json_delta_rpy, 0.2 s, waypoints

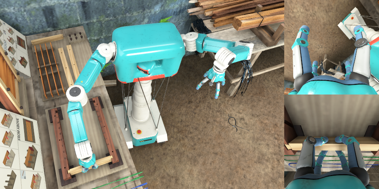R 598 -453 58, 0 -1 -100, 61 79 0, 30, tips 0 -21 122, 21 0 123, 0 22 122, -22 0 123. L 415 237 343, 0 0 -100, 0 -100 0, 126, tips 0 73 123, 73 0 123, 0 -73 123, -73 0 123. Base. Camera 1026 -342 1253, -56 19 -81, 24 97 6

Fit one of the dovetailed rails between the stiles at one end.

{"right": {"position": {"x": -0.3, "y": -0.3, "z": -0.5}, "grip": 0.22, "thumb": {"thumb_x": 0.0, "thumb_y": -1.0, "thumb_z": 0.0}, "index": {"index_x": 1.0, "index_y": 0.0, "index_z": 0.0}, "middle": {"middle_x": 0.0, "middle_y": 1.0, "middle_z": 0.0}, "ring": {"ring_x": -1.0, "ring_y": 0.0, "ring_z": 0.0}}, "left": {"position": {"x": 0.0, "y": -0.1, "z": 0.1}}}
